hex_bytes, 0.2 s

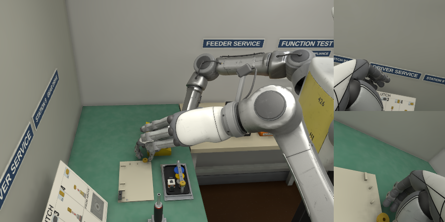R -68 942 980, -3 100 2, -87 -3 49, 33, tips 15 26 134, 26 75 136, 7 75 135, -11 43 71. L 26 382 496, -32 67 67, 91 3 41, 104, tips 9 10 133, 25 -112 135, 7 -113 135, -11 -113 131. Camera 1776, 2 56 83, 100 -4 0

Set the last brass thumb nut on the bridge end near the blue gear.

8047FA860800800800BF980B82A7FC8007BE7FF7FB7C57FF800800800800800800800800800000800800800800800800800800800800800800
